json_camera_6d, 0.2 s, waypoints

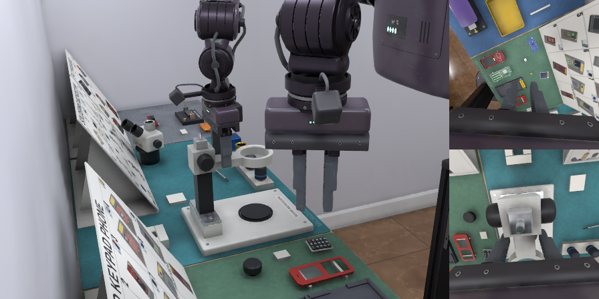R -6 15 1035, 4 92 40, -32 -36 88, 50. L 107 59 577, 5 92 40, -99 -2 17, 20. Base. Camera 595, -4 -92 -39
{"right": {"position": [-0.006, 0.015, 1.035], "rotation": [-0.948, 0.165, -0.274, -0.316, -0.365, 0.876], "gripper": 0.050}, "left": {"position": [0.107, 0.059, 0.577], "rotation": [-0.164, 0.399, -0.902, -0.985, -0.020, 0.170], "gripper": 0.020}, "base": [0.000, 0.000, 0.000]}

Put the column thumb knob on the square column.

{"right": {"position": [-0.006, -0.016, 1.018], "rotation": [-0.947, 0.165, -0.274, -0.316, -0.357, 0.879], "gripper": 0.054}, "left": {"position": [0.107, 0.059, 0.577], "rotation": [-0.164, 0.398, -0.903, -0.985, -0.020, 0.170], "gripper": 0.020}, "base": [0.000, 0.001, 0.000]}
